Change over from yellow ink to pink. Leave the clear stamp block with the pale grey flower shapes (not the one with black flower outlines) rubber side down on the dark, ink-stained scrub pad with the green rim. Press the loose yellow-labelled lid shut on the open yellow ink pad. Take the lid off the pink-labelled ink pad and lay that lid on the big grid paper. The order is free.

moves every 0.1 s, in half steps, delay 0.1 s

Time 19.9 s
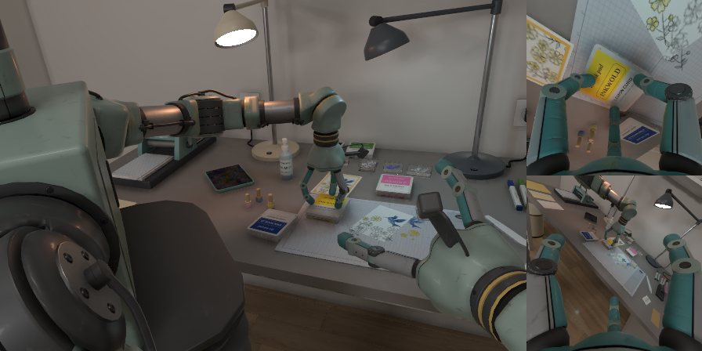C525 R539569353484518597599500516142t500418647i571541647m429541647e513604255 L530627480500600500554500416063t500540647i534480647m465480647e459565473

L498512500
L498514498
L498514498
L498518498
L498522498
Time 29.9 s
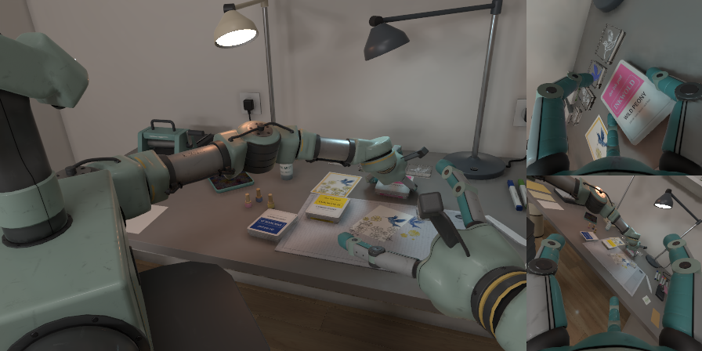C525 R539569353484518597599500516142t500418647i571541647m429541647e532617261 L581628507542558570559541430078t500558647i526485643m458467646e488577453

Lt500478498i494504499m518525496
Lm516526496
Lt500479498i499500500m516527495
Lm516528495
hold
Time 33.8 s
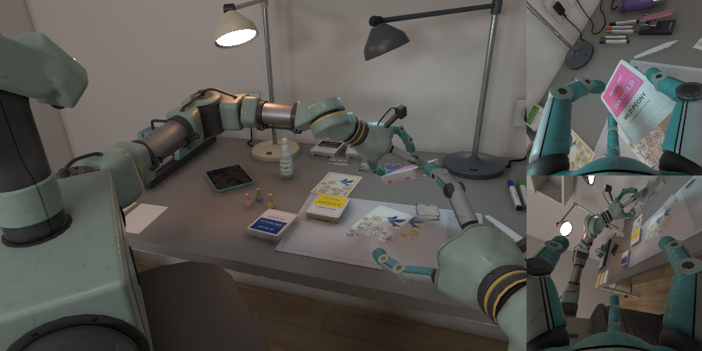C525 R550578367488511599486598487135t500423646i565538647m435538647e529629281 L575596463583553516527488404075t500558646i520488642m454470646e458565476

R518520526493514594500 L489472420474528482500
R518520526493512594500 L489472420472528482500
R518522526493512596500 L489474418472528484500
R520522526495512596500e482522550 L489476420472528484500
R520524526495512596500e480522552 L489478418472528484500
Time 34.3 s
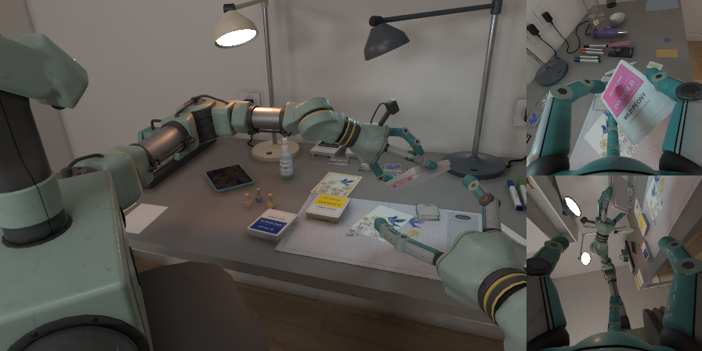C525 R554583373490509599423563487135t500423646i565538647m435538647e527634290 L573591445590542488504466406075t500557646i520488642m454470646e455570478

R518524526495510596500e480522552 L489480418472528484500
R518524526495510596500e480520550 L489482418472528486500
R518526526495510594500e480518550 L489482418474530486500
R520526526495508594500 L491482418474530486500
R520526526497508594500 L491486422474528488500
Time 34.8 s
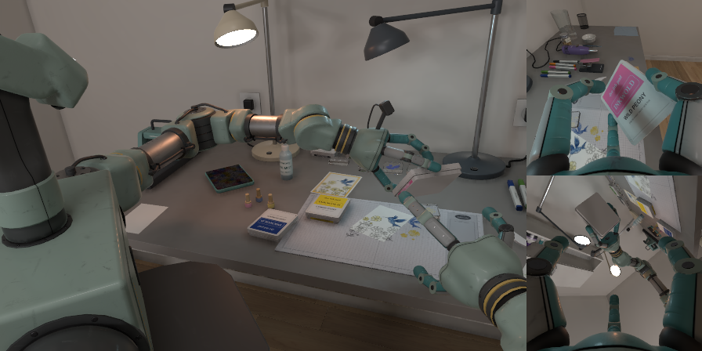C525 R558588379492506600400501492135t500423646i565538647m435538647e523638300 L572587428589529464482449416075t500557646i520488642m454470646e455575478

R518528526497508596500 L491488428476526490500
R518528526497508596500 L494488438480522490500
R518530524497508596500 L494490448484518492500e516512492
R520530526497506596500 L496492464490512494500e512510494
R518532526499506596500 Le508506496
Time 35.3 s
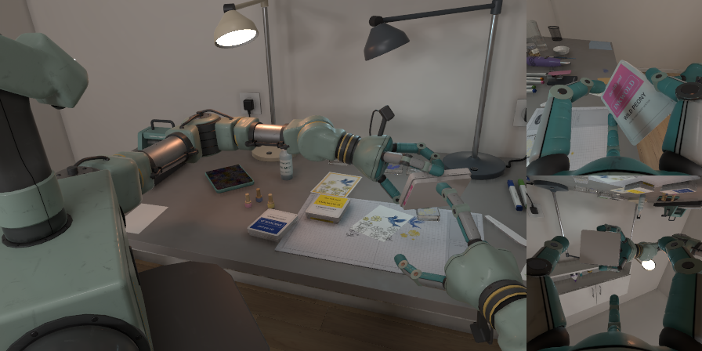C525 R563594384494503600421439497135t500423646i565538647m435538647e518641309 L571585416583518448467440427075t500557646i520488642m454470646e457577477

R520530526499504596500
R518532526499504594500e476502554
R518530524499504590500e478500552
R516528522499504584500
R514524518499504572500 L496498496
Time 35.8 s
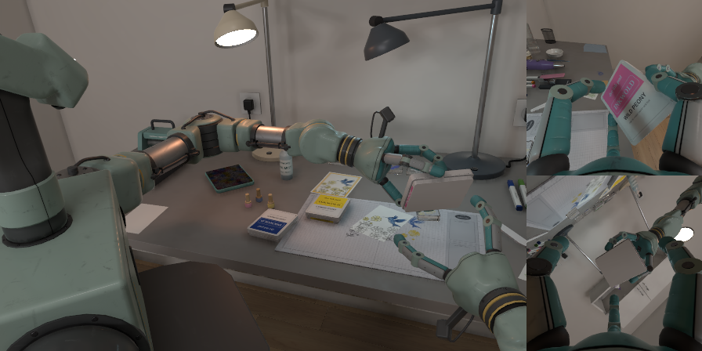C525 R566600389495501600468405499135t500423646i565538647m435538647e514642319 L571585416583517447466440428075t500557646i520488642m454470646e458577477

R512518514498504558500
R506512508500502538500
Lt501479498m517528495
hold
hold
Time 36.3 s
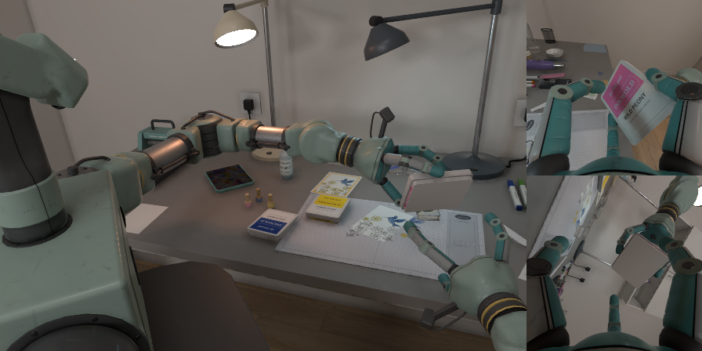C525 R569604392497500600500400500135t500423646i565538647m435538647e512642322 L570585416583517447466440428075t500557646i520488642m453470646e458577477

hold
hold
R498496498
R498494496 L500496492
hold
R498494496
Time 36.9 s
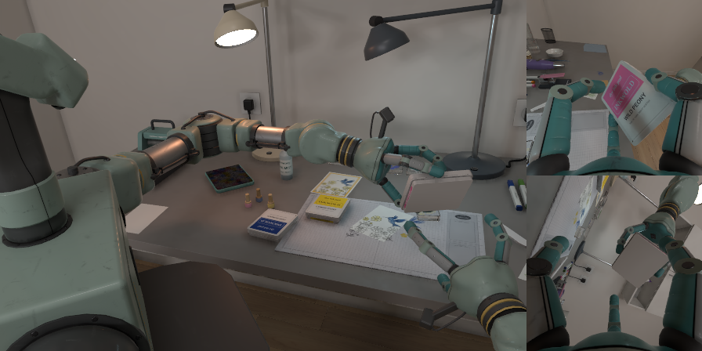C525 R568604392497500600500400500135t500423646i565538647m435538647e512642322 L571585415583517447466440428075t500557646i520488642m452470646e458577477

L498498494
hold
R498496498
hold
R498494502
R498492512498500500500
R498488524
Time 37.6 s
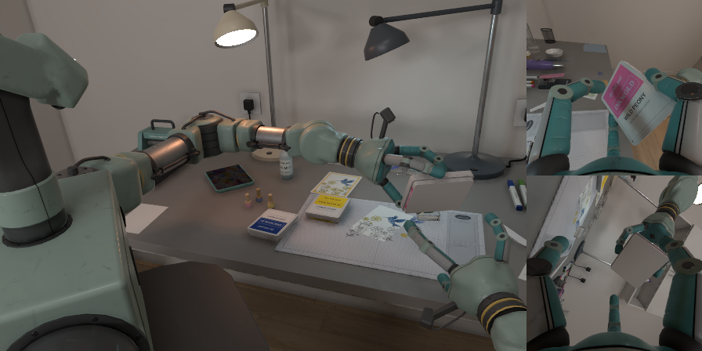C525 R568603392497500600500400500135t500423646i565538647m435538647e512641323 L571585415583517447466440428075t500557646i520488642m452470646e458577477

R496482536498500502500
R496480542e510482520
R496478542498500502500e512482516
R498480540
R498482534
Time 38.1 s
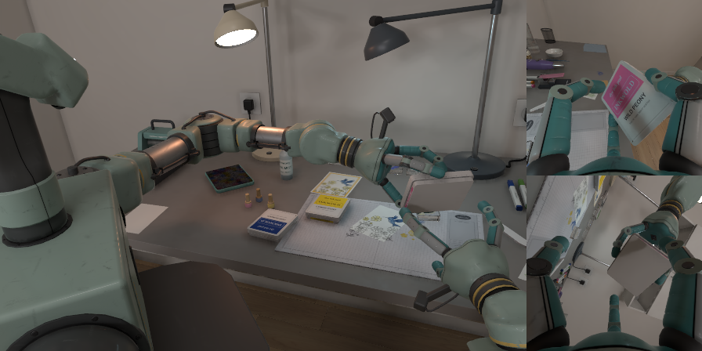C525 R568600400497501600501400501135t500423646i565538647m435538647e514638326 L571585415583517447466440428075t500557646i520488642m452470646e458577477

R498484528
R498486520e508488508
R498488514e508492502
hold
hold
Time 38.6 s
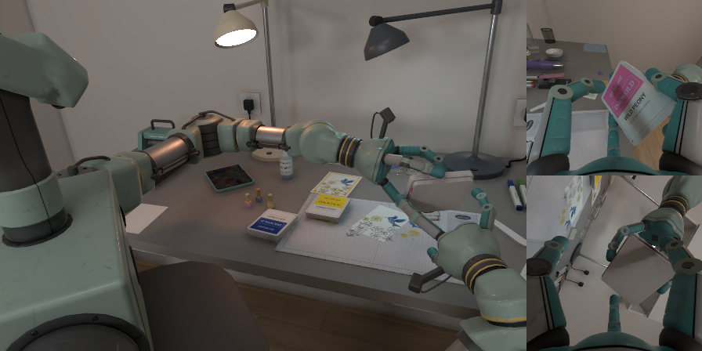C525 R568598405497502600501400502135t500423646i565538647m435538647e515637328 L571585415583517447466440428075t500557646i520488642m452470646e458577477

hold
hold
Rt500509500i494497499m506497499
Rt500514500i491494499m509494499
Ri491494500m509494500
Rt500507500i490494500m510494500
